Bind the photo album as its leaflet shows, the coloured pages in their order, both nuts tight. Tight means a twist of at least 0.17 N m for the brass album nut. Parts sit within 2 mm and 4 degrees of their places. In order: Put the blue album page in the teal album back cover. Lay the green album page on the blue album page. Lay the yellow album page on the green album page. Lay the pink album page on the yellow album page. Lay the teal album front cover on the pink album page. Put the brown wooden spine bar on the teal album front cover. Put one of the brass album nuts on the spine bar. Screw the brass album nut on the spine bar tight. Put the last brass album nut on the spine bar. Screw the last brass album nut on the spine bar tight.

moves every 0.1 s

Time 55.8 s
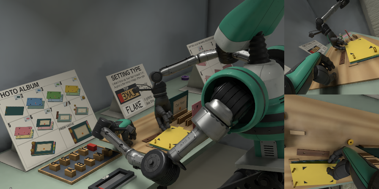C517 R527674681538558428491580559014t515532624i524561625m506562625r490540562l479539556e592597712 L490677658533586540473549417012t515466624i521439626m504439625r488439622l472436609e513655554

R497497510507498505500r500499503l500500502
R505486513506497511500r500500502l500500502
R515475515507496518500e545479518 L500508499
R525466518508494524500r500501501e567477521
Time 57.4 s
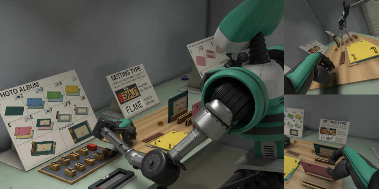C517 R574648725463584460423497564014t515532624i524561625m506562625r490540566l478539559e685619692 L490677658533586540473549417012t515466624i521439626m504439625r488439622l472436609e513655553

hold
R499501501
hold
R499502500
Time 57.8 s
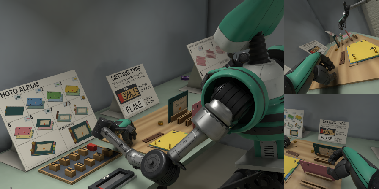C517 R575648726463584460423497564014t515532624i524561625m506562625r490540566l478539559e686620691 L490677658533586540473549417012t515466624i521439626m504439625r488439622l472436609e513655553

R498508498500499499500
R497514496499499498500
R497518497
R498517499
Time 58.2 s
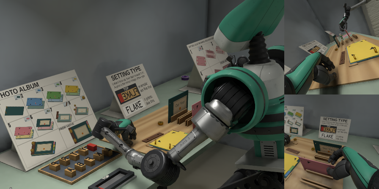C517 R574654725465584458422499563014t515532624i524561625m506562625r490540566l478539559e686619692 L490677658533586540473549417012t515466624i521439626m504439625r488439622l472436609e513655553

R499511500
hold
hold
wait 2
Rt500504500i500496500m500495500
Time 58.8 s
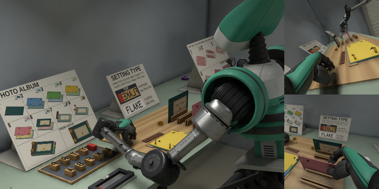C517 R574656725465584459422498563014t515532624i524561625m506562625r490540566l478539559e686619691 L490677658533586540473549417012t515466624i521439626m504439625r488439622l472436609e513655553

hold
Ri500496500m500495500
Rt500503500i500496500m500495500
Rt500503500i500496500m500495500
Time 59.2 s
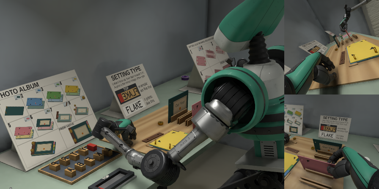C517 R574656725465584459422499563003t515537624i524556625m506555625r490540566l478539559e686619691 L490677658533586540473549417012t515466624i521439626m504439625r488439622l472436609e513655553

Rt500503500i500495500m500495500
Rt500503500i500495500m500496500
Rt500502499i500499499m500498499
Rt501511496i499496498m500495497r500500498l501500499
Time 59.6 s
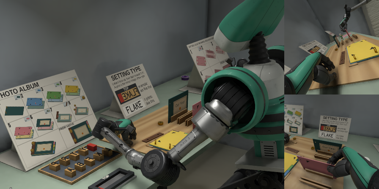C517 R574656725465584459422498563000t515538624i524552625m506552626r490540566l478539559e686619691 L490677658533586540473549417012t515466624i521439626m504439625r488439622l472436609e513655553

Rt502519492i498493496m499492495r500500497l501500497
Rt502521491i498491496m499490494
Rr500500497l501500497
Rr500500497 Lt497519503
Rl500501498
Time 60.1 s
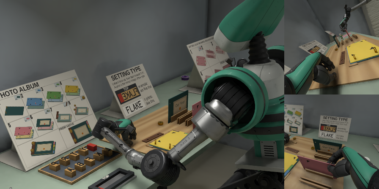C517 R574656725465584459422498563000t515540623i524552625m507552625r490540561l479539555e686619691 L490677658533586540473549417012t515466624i521439626m504439625r488439622l472436609e513655553

Rr500500497l500500498
Lt497520502
R498496500r500501497l500501498
R497491499
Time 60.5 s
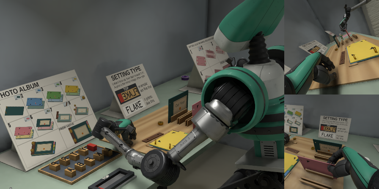C517 R574655724465584459422498563000t515540623i524552625m507552625r491540558l479540553e686619691 L490677658533586540473549417012t515466624i521439626m504439625r488439622l472436609e513655553

R496481496e499502501
R495469493r499501499l500501499e497502503
R495469494
R496483496
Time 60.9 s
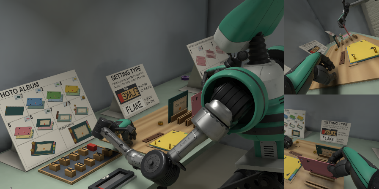C517 R573644722465584459423498563000t515540623i524552625m507552625r490541557l478541551e685619692 L490677657533586540473549417012t515466624i521439626m504439625r488439622l472436609e513655553

Rt503520492r500501499
hold
hold
R483503487493501488500
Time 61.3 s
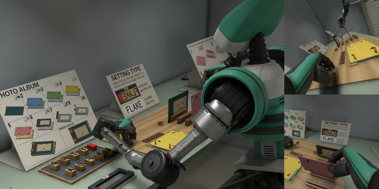C517 R572644722465584458423500563000t516540623i524552625m507552625r490542556l478541551e685619693 L490677658533586540473549417012t515466624i521439626m504439625r488439622l472436609e513655553

R467506474486503476500
R457509467483504470500
R457510468483505469500
R460510468482504469500e423456541
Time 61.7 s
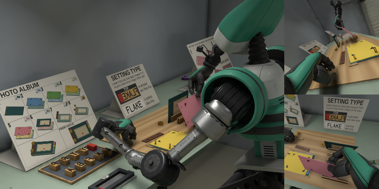C517 R558648708497580439436545562000t516540623i524552625m507552625r490542556l478541551e665603712 L490677658533586540473549417012t515466624i521439626m504439625r488439622l472436609e513655553

R461510468482504469500e417460530
R462512469483504470500e415468518
R462515469483504470500e413478508
R463518469483504470500
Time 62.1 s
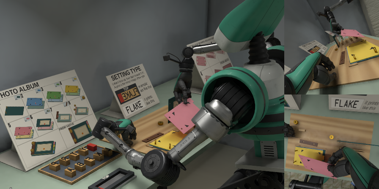C517 R544652694523557421467581549000t516540623i524552625m507552625r490542556l478541551e630589721 L490677658533586540473549417012t515466624i521439626m504439625r488439622l472436609e513655553

R464521469483504471500
R467522471485504474500 Lt497521503
R471523475487504477500
R478522481490503482500
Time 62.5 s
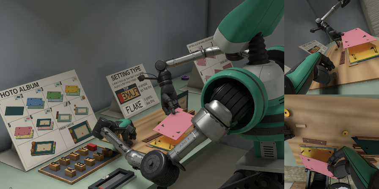C517 R532660682535529411501595532000t516540623i524552625m507552625r490542556l478541551e600595716 L490677658533586540473549417012t515466624i521439626m504439625r488439622l472436609e513655553

R483520486492502487500
R490514492496501493500
R496510497
R499505500500501500500
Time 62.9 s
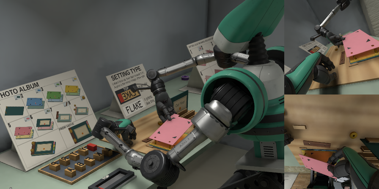C517 R529665679536522409510596527000t516540623i524552625m507552625r490542556l478541551e590601711 L490677658533586540473549417012t515466624i521439626m504439625r488439622l472436609e513655553

Lt497521502
hold
hold
R499503500497498500500
R499505499495497500500
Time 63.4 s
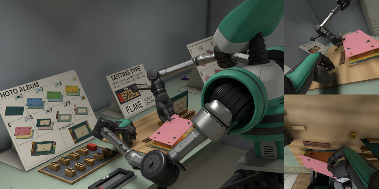C517 R529665679536521409510596526000t516540623i524552625m507552625r490542556l478541551e590602711 L490677658533586540473549417012t515466624i521439626m504439625r488439622l472436609e513655553

R498505499
hold
hold
hold
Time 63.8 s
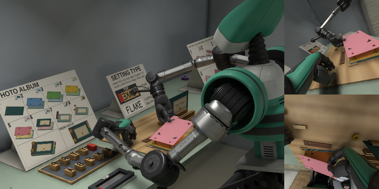C517 R529666679538518409509597523000t516540623i524552625m507552625r490542556l478541551e588604710 L490677658533586540473549417012t515466624i521439626m504439625r488439622l472436609e513655553

hold
R500501501
R499502501e498499498
R499505501e497500497
R499507500
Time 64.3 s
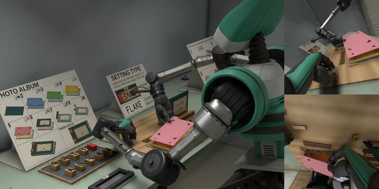C517 R529667679538518409509597523000t516540623i524552625m507552625r490542556l478541551e588603710 L490677658533586540473549417012t515467624i521439626m504439625r488439622l472436609e513655553

R500510500
R499509500
R499507501 Lt496520503
R499506501
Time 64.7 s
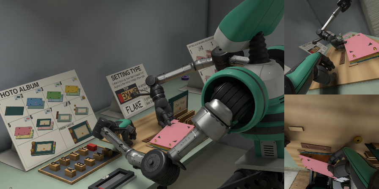C517 R529670679538518409510597523000t516540623i524552625m507552625r490542556l478541551e587605709 L490677658533586540473549417012t515466624i521439626m504439625r488439622l472436609e513654553

R499504500
hold
Lt497520502
hold
Rt502515494i498493497m499492496
